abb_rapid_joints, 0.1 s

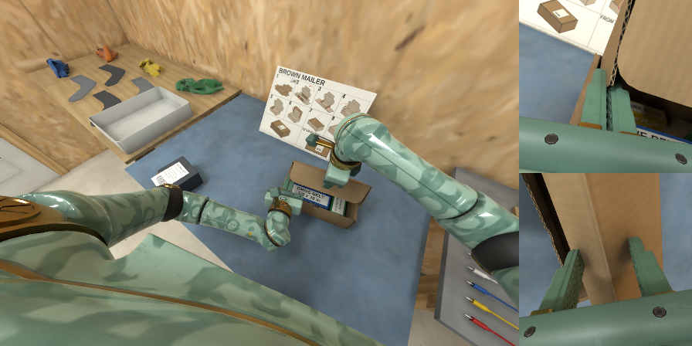R joints 67 19 -69 101 95 -125 26, 485 -55 172, 24 0 -97, 97 -3 24, 45. L joints 40 20 -90 99 -19 -102 135, 485 55 107, 99 4 -11, 5 -100 8, 2. Torso joints 352. Base. Camera 129 28 599, 55 22 -80, 37 -93 0
T_ROB_R: MoveAbsJ [67.1,19.0,-68.6,101.0,94.6,-125.3,26.0], vmax, fine, tool0;
T_ROB_R: g_MoveTo 45.3;
T_ROB_L: MoveAbsJ [40.2,20.4,-89.8,98.6,-18.6,-101.8,135.1], vmax, fine, tool0;
T_ROB_L: g_MoveTo 2.0;
Set_torso [351.7];
Set_base [0.0,0.0,0.0];

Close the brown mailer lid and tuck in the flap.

T_ROB_R: MoveAbsJ [66.3,19.1,-68.6,100.9,93.0,-124.6,25.0], vmax, fine, tool0;
T_ROB_R: g_MoveTo 39.5;
T_ROB_L: MoveAbsJ [40.5,20.5,-90.1,98.7,-19.0,-101.6,135.0], vmax, fine, tool0;
T_ROB_L: g_MoveTo 24.0;
Set_base [0.1,0.0,0.0];
